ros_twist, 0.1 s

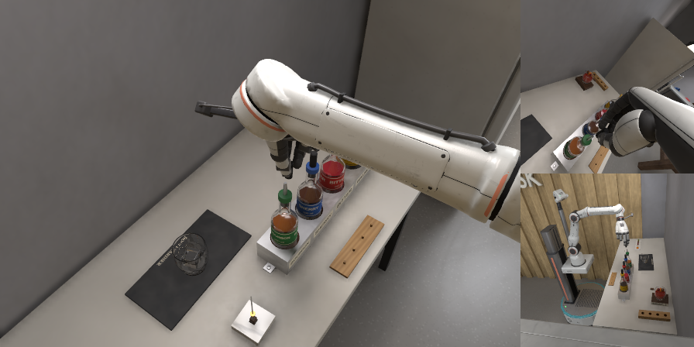R 628 -105 321, -1 -1 -100, 27 -96 0, 5, tips 22 54 176, 34 80 177, 8 80 178, -14 61 80, -31 59 72. Base. Camera 318 362 916, 42 -52 -74, -79 -61 -3

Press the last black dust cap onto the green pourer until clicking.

twist: {linear: {x: 0.012, y: 0.000, z: -0.016}, angular: {x: 0.00, y: 0.00, z: 0.00}}
gripper: {position: 0.000}
thumb: {thumb_x: -0.003, thumb_y: -0.012, thumb_z: 0.002}
index: {index_x: 0.000, index_y: 0.000, index_z: 0.000}
middle: {middle_x: 0.000, middle_y: 0.000, middle_z: 0.000}
ring: {ring_x: 0.000, ring_y: 0.000, ring_z: 0.000}
little: {little_x: 0.000, little_y: 0.000, little_z: 0.000}
cmd_vel: {linear: {x: 0.000, y: 0.000}, angular: {z: 0.00}}
